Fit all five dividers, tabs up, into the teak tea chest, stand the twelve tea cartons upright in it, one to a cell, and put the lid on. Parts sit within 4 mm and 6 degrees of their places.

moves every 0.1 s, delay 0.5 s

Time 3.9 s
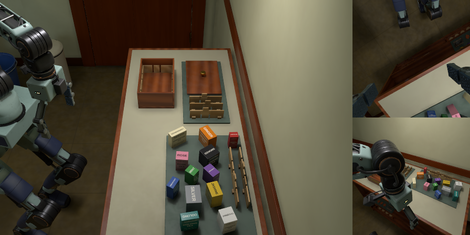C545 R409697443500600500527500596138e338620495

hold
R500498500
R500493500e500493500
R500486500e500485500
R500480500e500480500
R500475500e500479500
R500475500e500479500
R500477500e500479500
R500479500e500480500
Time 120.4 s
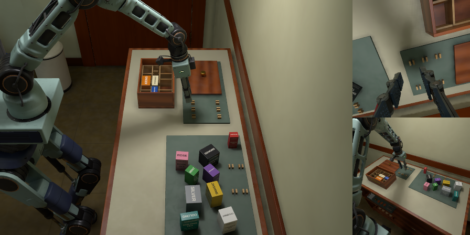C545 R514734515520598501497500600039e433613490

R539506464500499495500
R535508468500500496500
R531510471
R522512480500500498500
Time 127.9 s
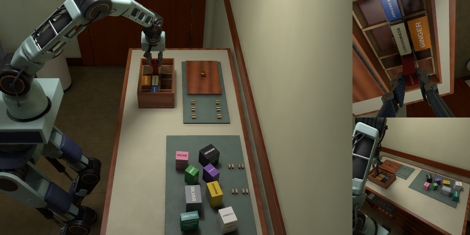C545 R476736573500593536400500500025e439619486

R499508500
R500517500
R500521500
R501518500
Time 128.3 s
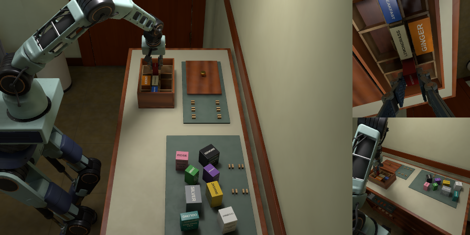C545 R477740573500593536400500500025e441621487

R500513500
R500506500
hold
R500501500500500500510
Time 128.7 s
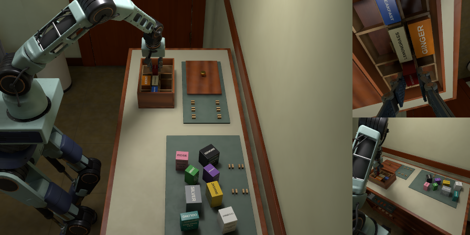C545 R476743573500593536400500500025e442623488

R500500500500500500508
hold
hold
hold
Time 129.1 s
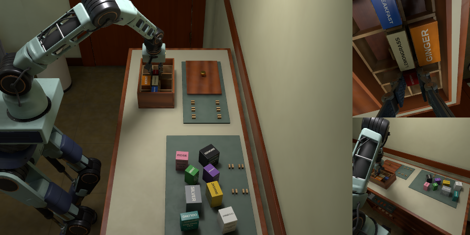C545 R477749573500593536400500500025e444626489

hold
R500492500
R500482500
R500472498
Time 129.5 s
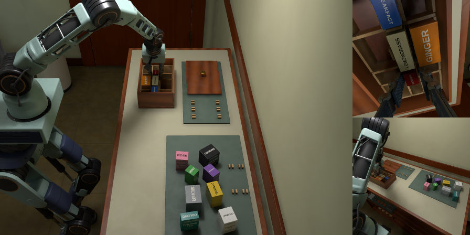C545 R476749573500593536400500500033e444626489

R502466493500500500524
R505470477499500500500
R509479461498500501500
R512489453497500501500
R512496452496501500500
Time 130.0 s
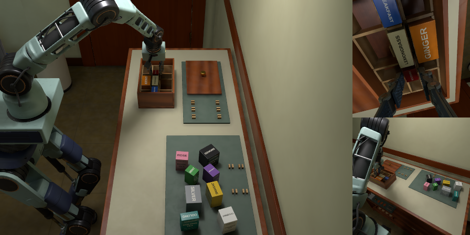C545 R476746573500593536400500500033e443624488

R512499451495501500500
R511501449494501501500
R512502450494501501500
R512502451494501500500
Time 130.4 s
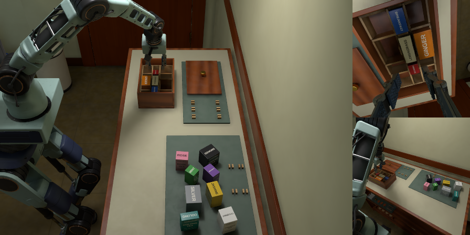C545 R479733563500594535400500500055e438616480

R512502450494501500500
R511503450495501500500
R511503451495502500500
R511503450494502500500
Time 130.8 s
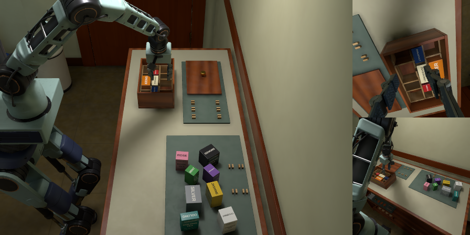C545 R484732541500596528400500502057e435613469

R512502451494501500500
R512502450494501500500
R512503450495501500500
R512503451495501501500e500505484
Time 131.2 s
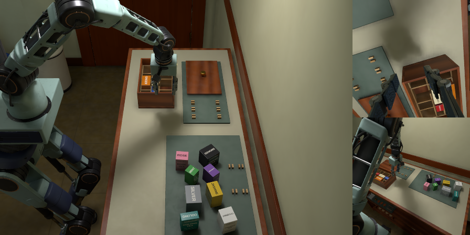C545 R490733519501598521400500503057e433612462

R512503450494502501500e501506485
R511504450494502500500
R511505451495501500500
R511506452495500500500
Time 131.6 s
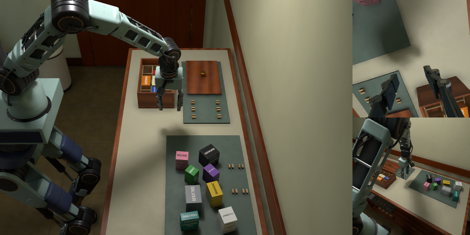C545 R495734497501599512400500505057e431612456

R511509456
R510511461498501500500
R506513473
R504512485
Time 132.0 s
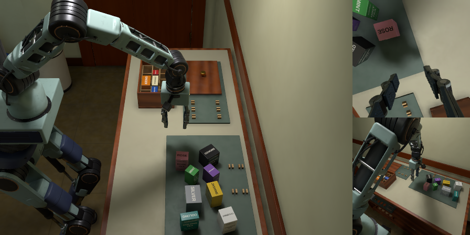C545 R500735475501600505400500508057e432615449

R502507495
hold
hold
hold
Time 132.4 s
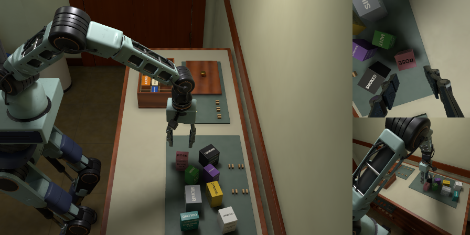C545 R505739456500600500400500508057e433619443

R499508499
R499515499
R500515499
R500510500
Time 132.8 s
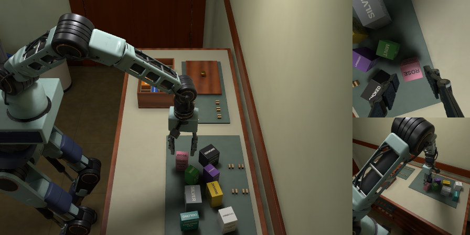C545 R506742452500600500400500509057e435622441

hold
R500502501
hold
R500500500500500500474
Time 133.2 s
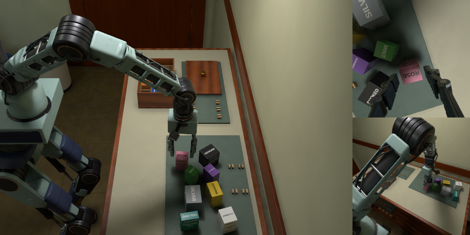C545 R506746452500600500400500509057e436623441

hold
hold
hold
hold
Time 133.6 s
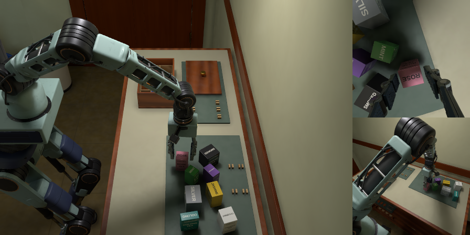C545 R506749452500600500400500509057e437625441

hold
hold
hold
R500491500
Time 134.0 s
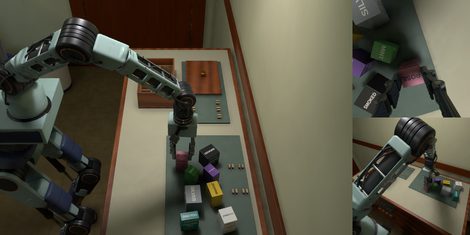C545 R506749451500600500400500509044e437625441

R500481501
R499469503500502500500
R496463507500505500500
R492460516500511500500
R489462526500517501500
